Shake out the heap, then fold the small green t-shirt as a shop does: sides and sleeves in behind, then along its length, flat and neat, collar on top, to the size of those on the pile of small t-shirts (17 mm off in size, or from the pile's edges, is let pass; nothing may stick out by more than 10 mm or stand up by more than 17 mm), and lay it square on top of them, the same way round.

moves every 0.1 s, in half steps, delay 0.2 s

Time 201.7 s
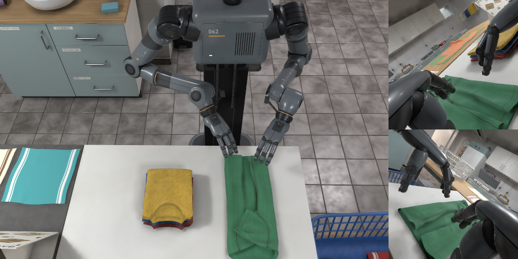C553 R522800460521595477541470414094t517492623i529602625m506602625r483602621e430772546 L558797452480595476542530585094t516508623i529398625m506398624r483399621e605775566

R501512507497512496500 L510520532500490504500
R500510504498508499500 L507516524500492504500
R499506502498506499500 L502510513
R500502500 L500506504500498500500
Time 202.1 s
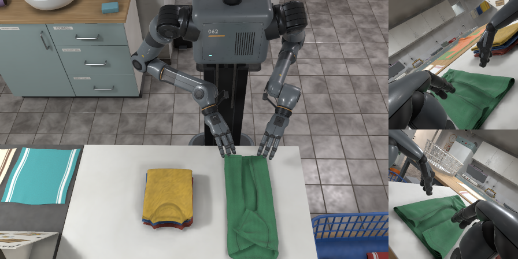C553 R522803462521594472530466411094t517492623i529602625m506602625r483602621e436773556 L561803460479594472532533589094t516508623i529398625m506398624r483399621e599768581

L500502500
hold
R500502500t500497499i500502499m500503500r500503500 Lt500502500i500498500m500498500r500498500
R500508500t500495499i500504499m500505500r500505500 L500508500t501505499i500495499m500495500r499494500
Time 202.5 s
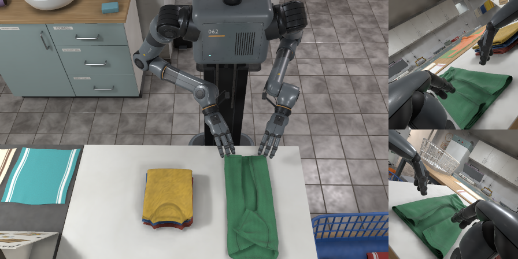C553 R521804463521593471527466410094t517492623i529602625m506602625r483602621e438774558 L561804462479593471530534589094t516508623i529398625m506398624r483399621e597767583

R499516502 L502516501
R499524502r500503500 L502524501r500497500
R500530500 L502532501
R500534500 L500534500
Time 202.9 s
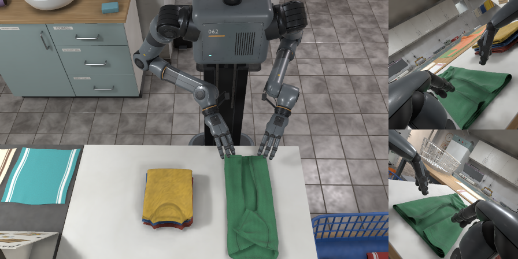C553 R521806463521593471527466410096t517487622i529603625m506606625r482606621e438773558 L561806462479593471530534589096t517512622i529395624m506394625r482393621e597767583

R500534500i500502499 L500534500
R500534500 L500532500
R500532500 L500532500
R500526500 L500528500
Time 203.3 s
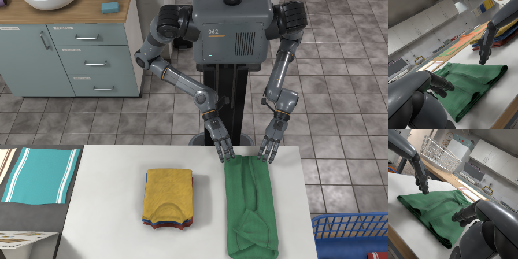C553 R521813463521593471527466410096t517487621i529604624m506607625r482607621e439774560 L561813462479593472530534589096t517513622i529394623m506393624r482393621e598767583

R500520500 L500520500
R500510500 L500510500
hold
hold
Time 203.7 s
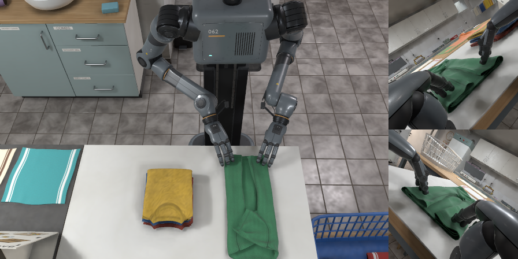C553 R521819463521593471527466410096t517487621i529602625m506607625r482607621e441774561 L561819462479593471530534589096t517513622i529394623m506393624r482393621e598768582

hold
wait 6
R498502504 L501500503
R499502506 L501502507
R502502510 L501502512
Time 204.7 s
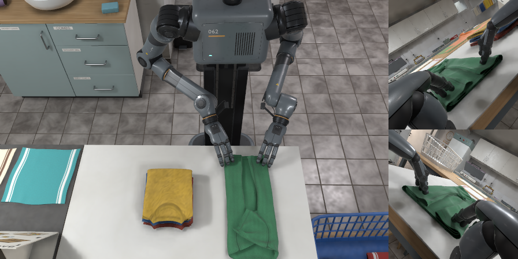C553 R521819463521593471527466410096t517487621i529602625m506607625r482607621e441774561 L561819462479593472530534589096t517513622i529394623m506393624r482393621e598768582

R501500514 L500500513
R499500515 L500500513
R500500513 L500500513
R500500513 L501500514
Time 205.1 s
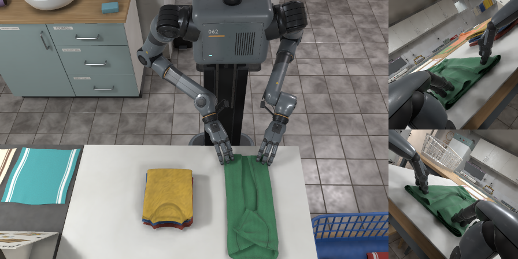C553 R521820465521593471527466410096t517487621i529602625m506607625r482607621e441773563 L561819465479593471530534589096t517513622i529394623m506393624r482393621e598766584

R500500513 L501500514
R501500512 L501500512
R502500510 L500500509
hold
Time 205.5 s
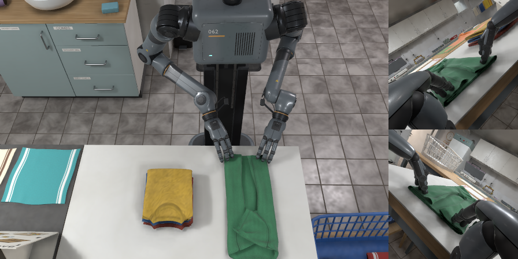C553 R521820468520593471528466410096t517487621i529602625m506607625r482607621e441772566 L562819468479593471530534589096t517513622i529394623m506393624r482393621e598764586

hold
hold
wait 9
R500490500 L500490500e492500502
R498482499 L500482500
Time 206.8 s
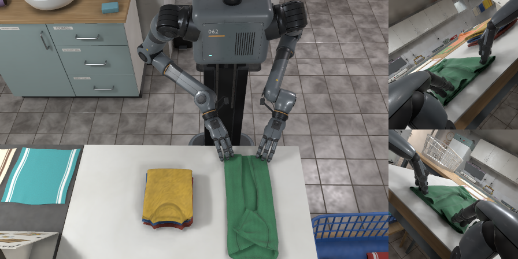C553 R521820469521593471528466410096t517487621i529602625m506607625r482607621e441772567 L562819469479593471530534589096t517513622i529394623m506393624r482393621e598763587

R498484495 L498482495
R500490487 L499488486
R502494474 L498494474
R502498467 L499500468
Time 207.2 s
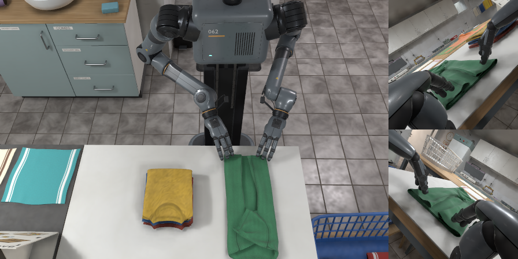C553 R521817468521593471528466410096t517487621i529602625m506607625r482607621e441772566 L561816468479594472530534589096t517513622i529394623m506393624r482393621e597763588

R500506475 L500506475
R499512488 L499512488
R500518500e500500496 L500518500
R501520503 L499518502
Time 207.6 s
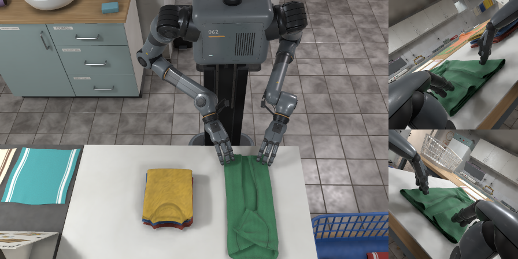C553 R521817463520593471527466410096t517487621i529602625m506607625r482607621e441774561 L561817462479594472530534589096t517513622i529394623m506393624r482393621e597767583

L500512500
R500504500
R500502500
hold
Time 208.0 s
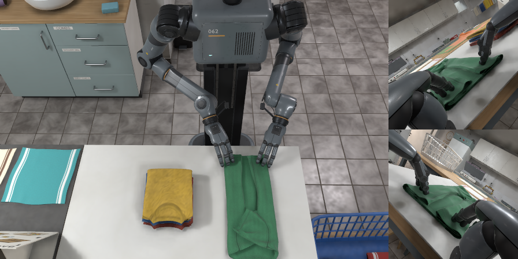C553 R522820463521593471527466410096t517487621i529603625m506607625r482607621e441774561 L561820462479593471530534589096t517513622i529394623m506393624r482393621e597768582

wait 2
R501500503 L501502503
R500500504 L500502504
R500500509 L500500509
R501500512 L501500512m500502501
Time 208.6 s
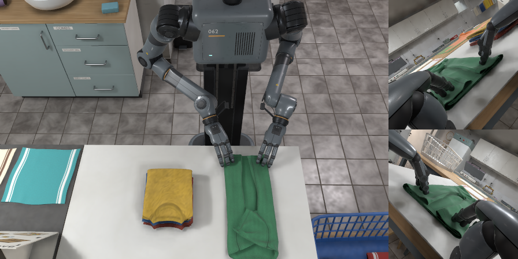C553 R522820463521593471527466410096t517487621i529603625m506607625r482607621e441774561 L561820463479593471530534589096t517513622i529394623m506392624r482393621e597767582

R500500513 L500500513
R501500512m500499500 L500502513m500502501
R500500509 L499502511
R501500507 L501502507
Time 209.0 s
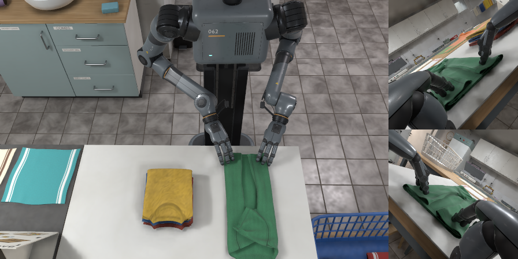C553 R522820465521593471527466410096t517487621i529603624m506608625r482607621e441773563 L561820465479593471530534589096t517513622i529394623m506392625r482393621e597766584

R500502504 Lm500503500
hold
R500500500 L500500500
Lm500503501
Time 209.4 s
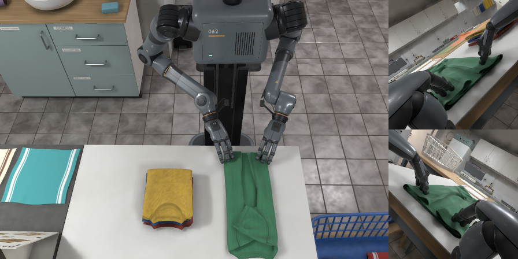C553 R522820467521593471528466410096t517487621i529603624m506607624r482607621e442773565 L561820466479593471530534589096t517513622i529394623m506392625r482393621e597765586

hold
Lm500503501
hold
Rm500498500
hold
hold
hold
hold
hold
Rm500500501
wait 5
Rm500499500
Lm500503500
hold
hold
hold
hold
Rm500500499
hold
Lm500502501
hold
hold
hold
R500500504m500499501 L500502504m500501500
R500500509 L500502509
R500500513 L500502513
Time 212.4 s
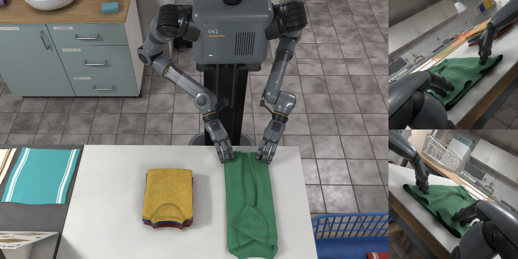C553 R522820467521593471527466410096t517487621i529604624m506607624r482607621e442773565 L561820466479593471530534589096t517513622i529394623m506393625r482393621e597765586

R500500516 L500500518
R501500519 L500500521
R500500521 L500502521m500503501
R499502522 L500502521
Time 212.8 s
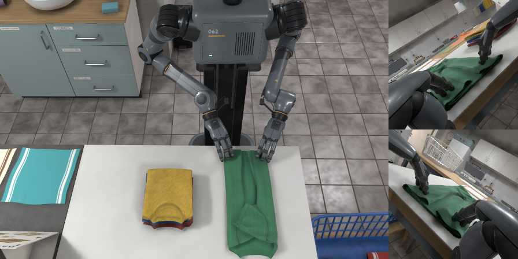C553 R521820470521593471527466410096t517487621i529604624m506607625r482607621e442771567 L561820469479593471530534589096t517513622i529394623m506392624r482393621e597763588

R500502521 L499500522
R502500522 L499500522
R502500522 L499502522
R499500522 L502502522
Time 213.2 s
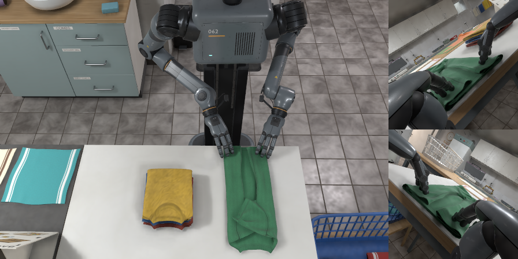C553 R522820474520593471528466410096t517487621i529604624m506607625r482607621e442769572 L561820474479593471530534589096t517513622i529394623m506393625r482393621e597759591

R500500521 L502502522
R500500521 L500502521
R500500518 L500502518
R500500513 L500502513
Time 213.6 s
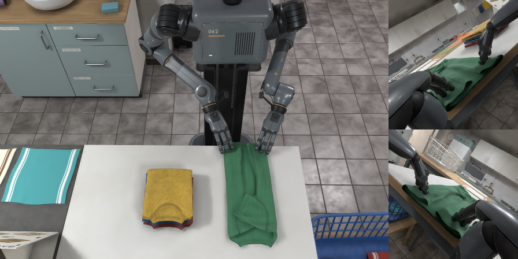C553 R522820479520593471528466410096t517487621i529604624m506607625r482607621e443767576 L562820479479593471530534589096t517513622i529394623m506393625r482393621e597755595

R500500509 L501502512
hold
hold
hold
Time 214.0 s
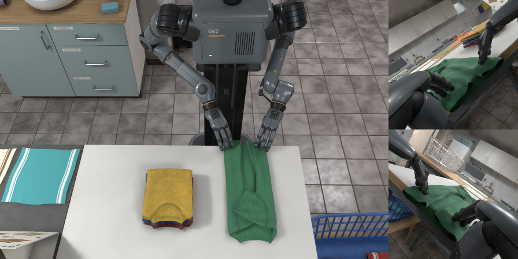C553 R522820482520593471528466410096t517487621i529604624m506607625r482607621e443765579 L561820482479593471530534589096t517513622i529394623m506393625r482393621e597752597

hold
hold
Rm500499500
hold
hold
hold
Lm500503500
hold
hold
hold
Lm500503501
hold
hold
hold
hold
hold
hold
hold
Rm500500501
hold
hold
Rm500500499
Rm500500499
hold
Lm500503501
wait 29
Lm500502500
hold
hold
hold
hold
hold
R502494501t500505502i500499500m500498500r500499500 L500494500t500494502i500504501m500504501r500501500
R502486501t500510502i499494501m500493500r501493500 L500486500t500487502i499511502m500508501r501507500
R500488500498500499500t500515501i499489500m500487500r501488500 L500488500499500502500t499483501i498516501m500513500r501512500
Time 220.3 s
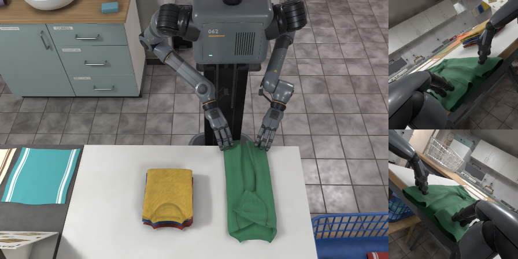C553 R522820483521593471528466410096t517487621i529604624m506607624r482607621e443765579 L562820482479593471530534589096t517513622i529394623m506393624r482393621e597752597

R498494499494500499500t500512500i499491499m500487500r501489500 L500494500496500503500i499513500m500511499r501511500
R498496499492502498500t500511499m500487500r501489500 L500498500492500502500t500490500i499511500m500511500r501511500
R500498500490502497500t500505500i499494499m500490500r501489500 L500500500490498502500t500495500i500504500m500506500r501511500
R501500498488502496500t500505500m500495500r500496500 L500502500487498502500i500504500m500505500r500504500
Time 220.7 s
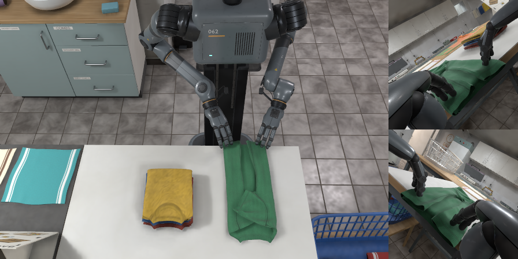C553 R522818482521593469528464411076t517501623i528592626m506596624r483596621e443764580 L561818482478593470530535589074t517497624i528409625m506405624r483404621e598751598

R503502499486500497500t500505500i500497500m500499500r500495500 L498502499486498504500m500505500r500504500
R503504499486500497500t500515500i500494500m500498500 L496502498486500504500t500493500i500503500m500501500r500505500
R504506497487502495500t500503500i500498500m500499500e488504489 L496504498486500504500t500499500i500501500m500502500r500502500
R504506497487502495500t500497500i500499500m500498500 L496504495486498504500i500499500m500502500r500501500
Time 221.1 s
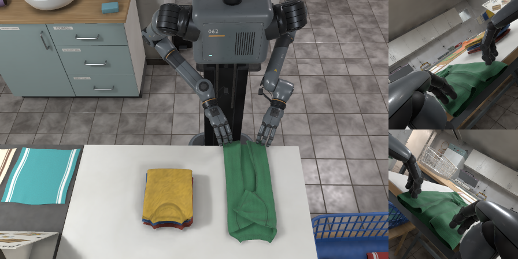C553 R522818482522589461526456414063t517508623i527587625m506587624r484588621e446763584 L561818482477589462528544585063t517492624i527415625m506412624r484412621e599750598

R502504496487500495500 L496506495488498505500t500503500i500499500
R503502495487500495500 L496504495486498504500
R505504496487500495500 L496504495487500502500
R506504494486500497500 L497504494487500502500
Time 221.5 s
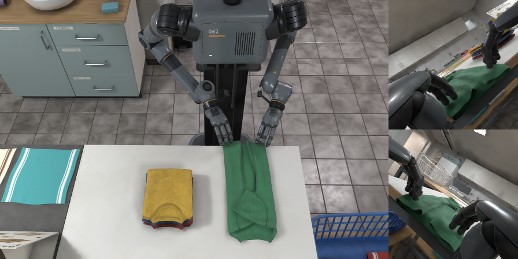C553 R523819481524584452523447419058t517510623i527585625m506586624r484585621e441764579 L560819481474584453525553581060t517491624i527415625m506414625r484415621e600750597

R506504494488500498500 L497504494486498504500
R505504491488502496500 L497504494488498505500
R504504493488502496500 L496504491488498505500
R503502490487500495500 L494504490486500504500
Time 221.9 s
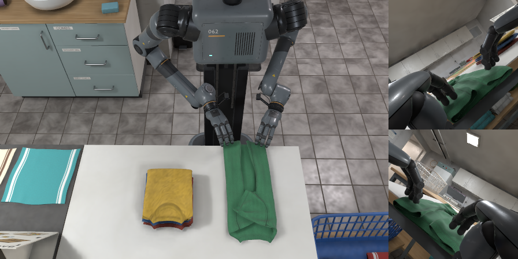C553 R524819480526578444522438424060t517509623i527585625m506585624r484585621e437766572 L559819479473579444524561575060t517491624i527415625m506415625r484415621e601752596

R506502489488500496500 L495502488487500502500
R506502485492500498500 L494502486492500502500
R506500480496500500500 L494500481
R505500478e510510494 L494498477
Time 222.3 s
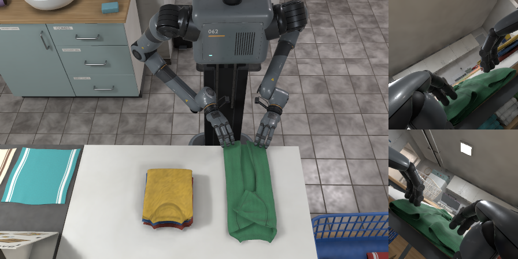C553 R525820477528572436519431430060t517509623i527585625m506585624r484585621e435769566 L558820477471572437521569569060t517491624i527415625m506415625r484415621e602755593

R504500475e512510495 L495500475
R502500479e508508493 L496500478
R502500483e505506491 L498500483498498499500
R501500489e503504495 L498500490
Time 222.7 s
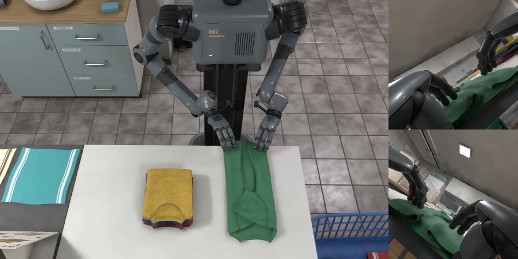C553 R526820473528571435519430432060t517509623i527585625m506585624r484585621e437771564 L557820472470571436521570568060t517491624i527415625m506415625r484415621e601759590

Re503502499 L499500497500500500500
hold
hold
R499498497t500503500i500497500m500497500r500498500 L501498498t500497500i500503500m500503500r500502500
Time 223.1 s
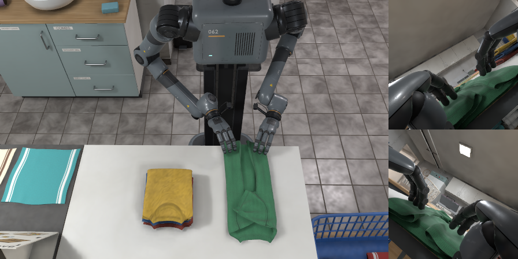C553 R526820470528571435519430431060t517509623i527585625m506585624r484585621e438772563 L557820470471571435520571568060t517491624i527415625m506415625r484415621e600760589

R499496497t500505500i500495500m500495500r500495500 Lt500495500i500505500m500505500r500505500
R498496499t500505500 L502496501m500505500
R498496504t500505500i500495500m500495500r500495500 L503496504t500496500i500505500m500505500r500505500
R500496504t500504500i500495500m500495500r500495500 L502496505t500496500i500505500m500505500r500505500
